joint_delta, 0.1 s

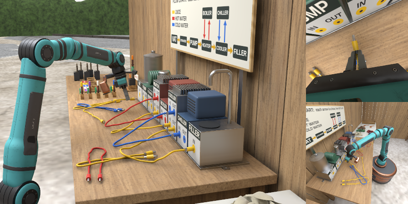R joints -41 12 93 -14 67 -121, 654 451 81, 26 -7 -96, -24 -97 1, 8. Base. Camera 180 -1420 536, 31 92 -24, 95 -32 -1

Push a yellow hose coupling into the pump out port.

R516529480522464384493 B500500500
